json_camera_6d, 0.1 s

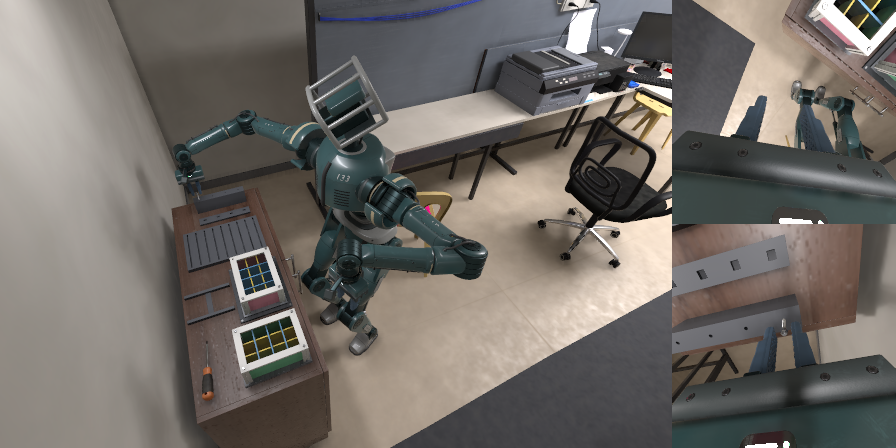R -630 -145 1613, 1 69 72, -93 27 -26, 20. L 33 218 1033, 0 69 72, -67 -54 52, 44. Base. Camera 1975, -1 -69 -72
{"right": {"position": [-0.630, -0.145, 1.613], "rotation": [0.375, 0.667, -0.644, -0.927, 0.273, -0.256], "gripper": 0.020}, "left": {"position": [0.033, 0.218, 1.033], "rotation": [-0.746, 0.482, -0.459, -0.666, -0.537, 0.518], "gripper": 0.044}, "base": [0.000, 0.000, 0.000]}

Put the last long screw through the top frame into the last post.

{"right": {"position": [-0.630, -0.145, 1.613], "rotation": [0.374, 0.667, -0.644, -0.927, 0.273, -0.256], "gripper": 0.000}, "left": {"position": [0.033, 0.218, 1.033], "rotation": [-0.746, 0.483, -0.458, -0.665, -0.538, 0.518], "gripper": 0.044}, "base": [0.000, 0.000, 0.000]}
